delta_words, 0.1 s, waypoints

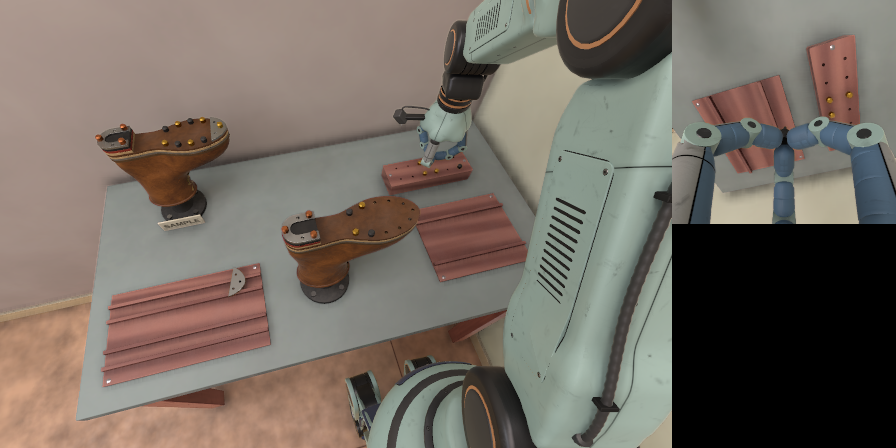R 212 544 485, 0 100 1, 54 -1 84, 6, tips 0 -10 133, 10 6 132, -9 5 132. Base. Head -14 60. Camera 747, 0 86 50, 100 0 0

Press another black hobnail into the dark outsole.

R left 40 up 40 near 40 tipnear 1 ccw 5 open 16t500523476i472483464m529484465 B500500500 E498499
